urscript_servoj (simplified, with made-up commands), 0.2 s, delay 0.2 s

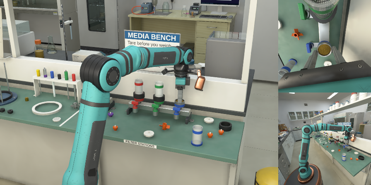R joints 19 13 88 0 78 61, 748 -238 117, 0 0 -100, 98 17 0, 50. Camera -781 -561 796, 87 31 -38, 33 -94 -1
servoj([0.3335, 0.2273, 1.5437, 0.0019, 1.3681, 1.0616])
rq_move(140)

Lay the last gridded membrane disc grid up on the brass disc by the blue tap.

servoj([0.2993, 0.1865, 1.4516, 0.0005, 1.4954, 1.0615])
rq_move(139)
